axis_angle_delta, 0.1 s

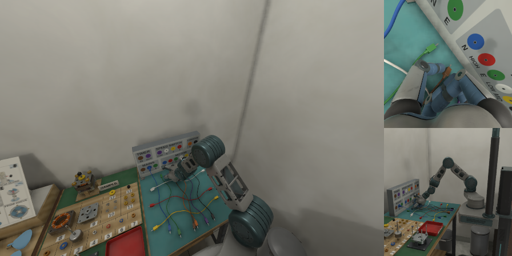R 653 3 17, 69 14 -71, 20 -98 0, 21, tips 0 -22 158, -22 0 94, 0 18 157, 18 0 123. Base. Camera 22 126 761, 79 -35 -51, -41 -91 0

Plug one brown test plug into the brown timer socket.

position: 0.0 0.0 0.0; gripper: 0.6; thumb: 0.0 0.6 0.0; index: -0.2 0.0 0.4; middle: 0.0 -0.9 -0.1; ring: 0.7 0.0 -1.2
base: 0.0 0.0 0.0
